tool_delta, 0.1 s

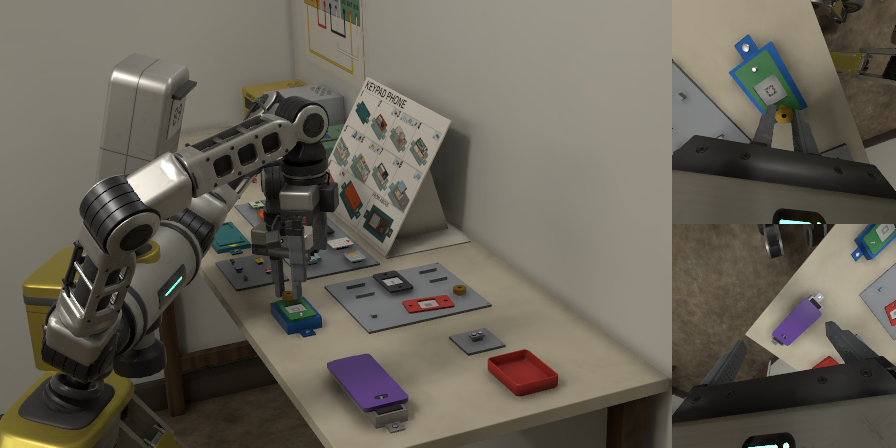R -70 638 1520, 0 100 0, 24 0 97, 110. L -126 832 1831, 0 100 0, -92 0 39, 23. Base. Camera 873, -2 36 93, 100 5 0

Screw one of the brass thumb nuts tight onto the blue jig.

L500500500500500554477 B500500500
